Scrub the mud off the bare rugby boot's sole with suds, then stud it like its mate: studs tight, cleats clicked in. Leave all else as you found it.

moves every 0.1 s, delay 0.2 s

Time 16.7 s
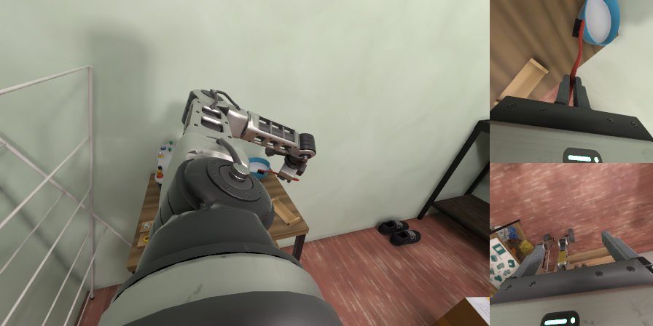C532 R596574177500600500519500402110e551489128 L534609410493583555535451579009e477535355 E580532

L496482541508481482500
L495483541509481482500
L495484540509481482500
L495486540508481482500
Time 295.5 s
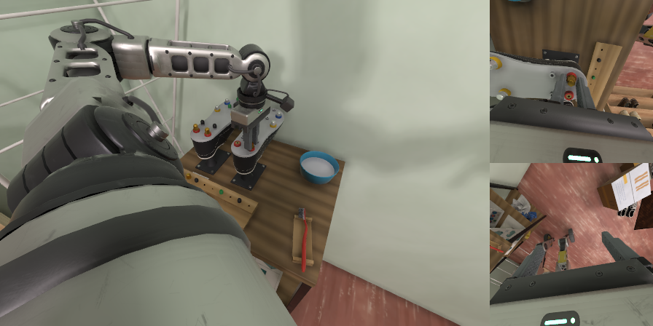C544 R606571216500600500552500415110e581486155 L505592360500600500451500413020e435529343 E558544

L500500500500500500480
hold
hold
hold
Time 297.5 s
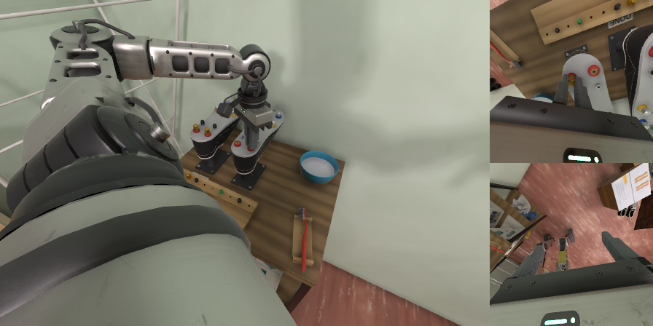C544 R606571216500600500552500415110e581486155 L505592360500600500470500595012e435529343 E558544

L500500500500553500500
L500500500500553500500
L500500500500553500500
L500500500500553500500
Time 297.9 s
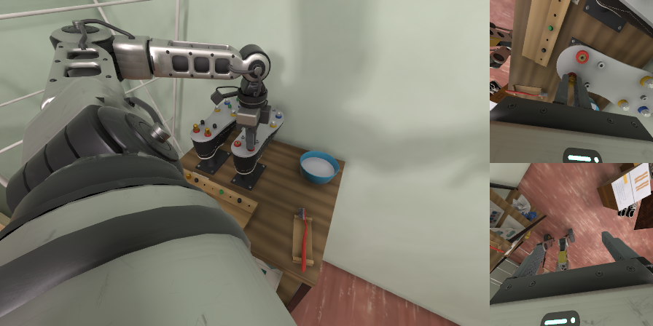C544 R606571216500600500552500415110e581486155 L505592360500600500556500583012e435529343 E558544

L500500500500553500500
L500500500500553500500
L500500500500552500500
L500500500500552500500
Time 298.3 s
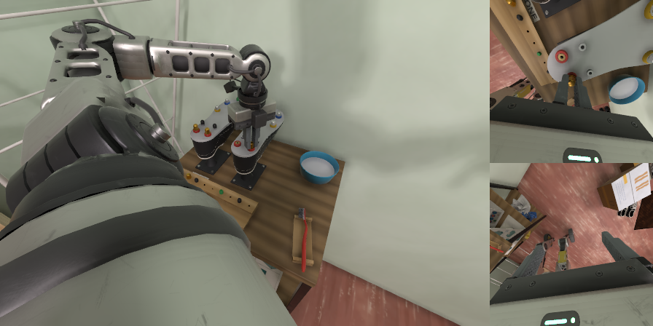C544 R606571216500600500552500415110e581486155 L505592360500600500596500527012e435529343 E558544

L500499500500553500500
L500499500500553500500
L500499500500553500500e499502501
L500499500500549500500
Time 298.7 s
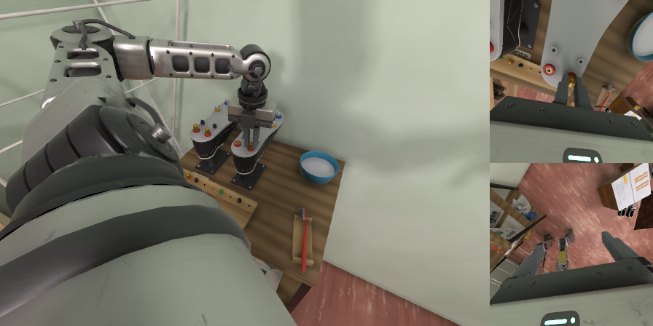C544 R606570216500600500552500415110e581486155 L505592360500600500581500441012e435529343 E558544

L500499500500532500500
L500499500500514500510
L500499500500504500508
hold
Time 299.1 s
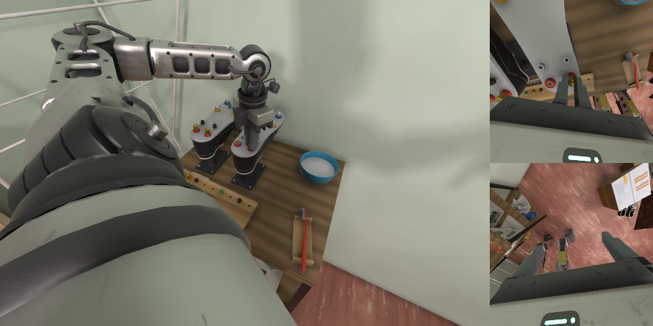C544 R606571216500600500552500415110e581486155 L505592360500600500552500414020e435529343 E558544

hold
hold
hold
L500501500500477500500
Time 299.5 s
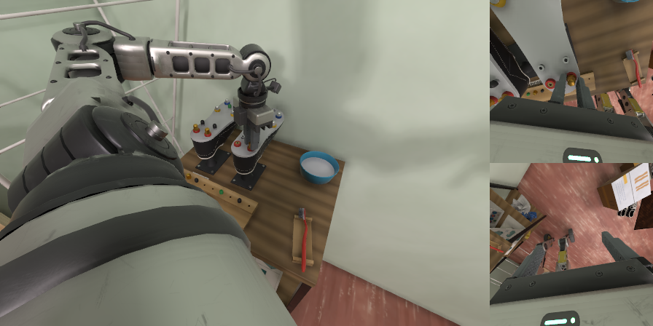C544 R606571216500600500552500415110e581486155 L505592360500600500551500414020e435529343 E558544

L500501500500453500500
L500500500500445500500
L500500500500445500500
L500500500500445500500
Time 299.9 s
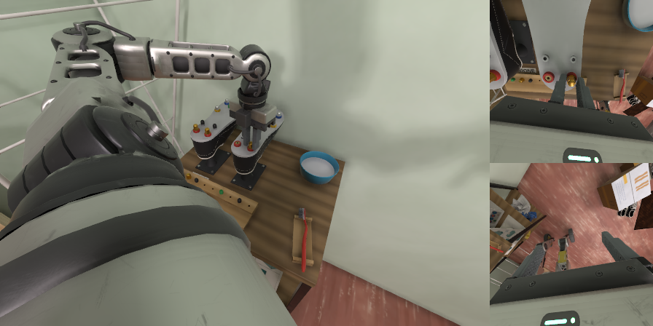C544 R606571216500600500552500415110e581486155 L505592360500600500593500464020e435529343 E558544

L500500500500445500500
L500500500500445500500
L500500500500445500500
L500499500500445500500
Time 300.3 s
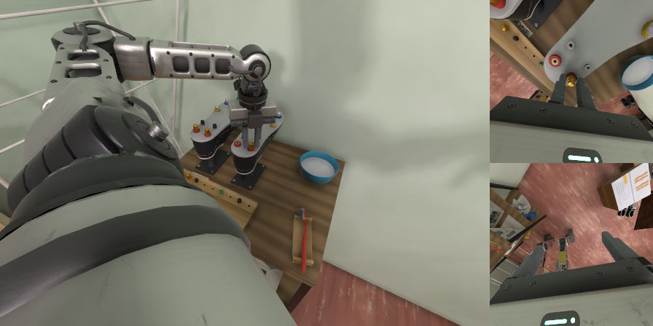C544 R606571216500600500552500415110e581486155 L505592360500600500594500535020e435529343 E558544

L500499500501445500500
L500500500501445500500
L500500500500445500500
L500500500500445500500
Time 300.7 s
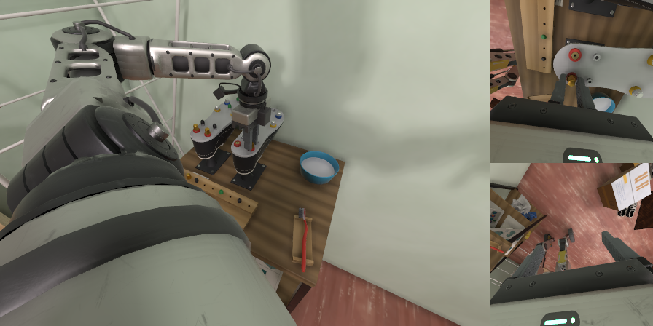C544 R606571216500600500552500415110e581486155 L505592360500600500537500593020e435529343 E558544

L500501500500445500500
L500501500500445500500
L500500500500445499500
L500500500500445500500
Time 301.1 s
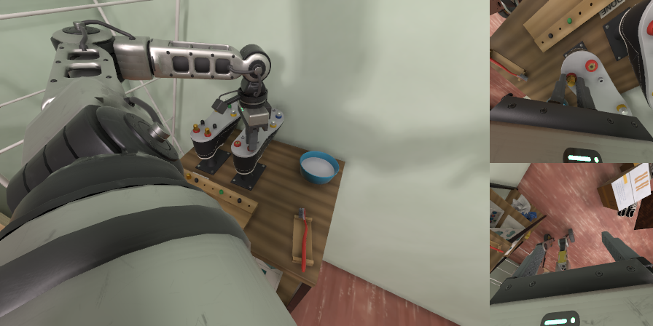C544 R606571216500600500552500415110e581486155 L505592360500600500455500590020e435529343 E558544

L500500500500445500500
L500500500500444500500
L500500500500448500500
L500500500500468500500
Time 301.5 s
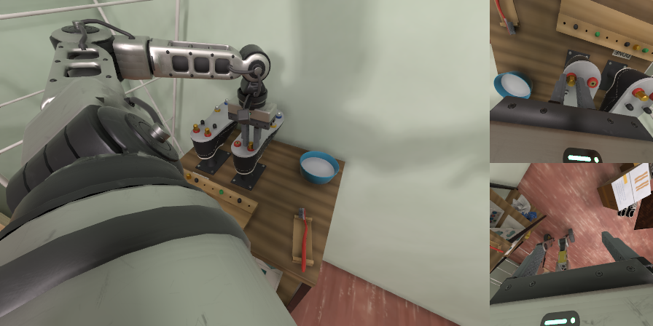C544 R606571216500600500552500415110e581486155 L505592360500600500404500526020e435529343 E558544

hold
hold
L500500500500500500480
hold
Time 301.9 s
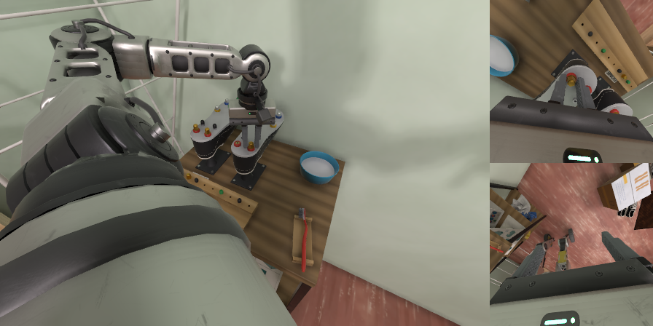C544 R606571216500600500552500415110e581486155 L505592360500600500400500498020e435529343 E558544

hold
hold
hold
hold
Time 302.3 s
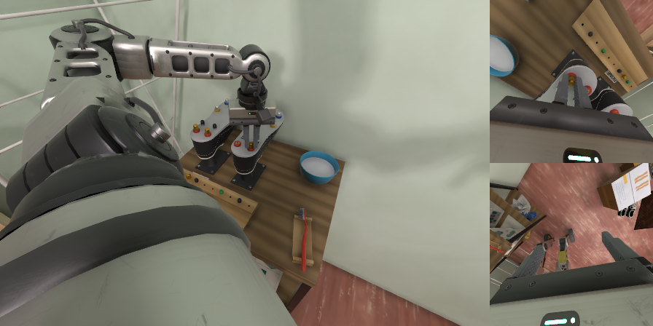C544 R606571216500600500552500415110e581486155 L505592360500600500400500498012e435529343 E558544

L500500500500522500500
L500500500500544500500
L500500500500551500500
L500500500500552500500
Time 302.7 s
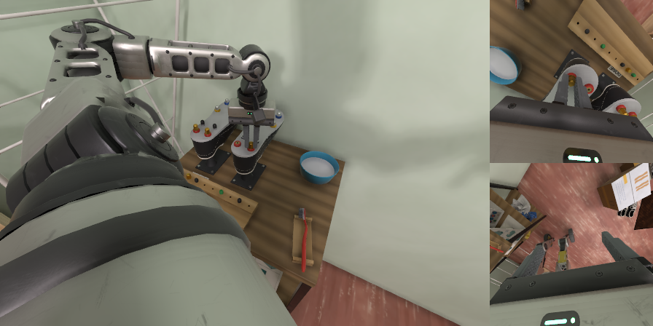C544 R606571216500600500552500415110e581486155 L505592360500600500408500539012e435529343 E558544

L500500500500552500500
L500499500500552500500e499503501
L500499500501552500500
L500499500500552500500
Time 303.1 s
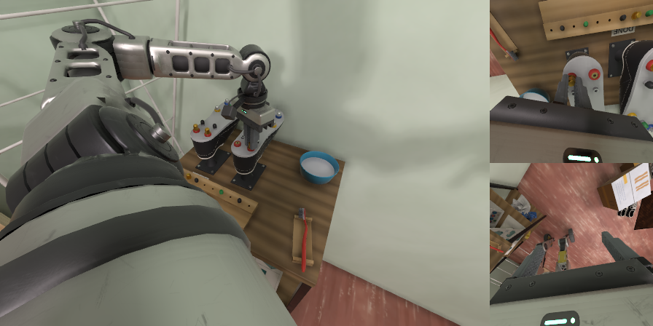C544 R606571216500600500552500415110e581486155 L505592360500600500454500589012e435529343 E558544

L500499500500552500500
L500499500500552500500
L500499500500552500500
L500499500500552500500
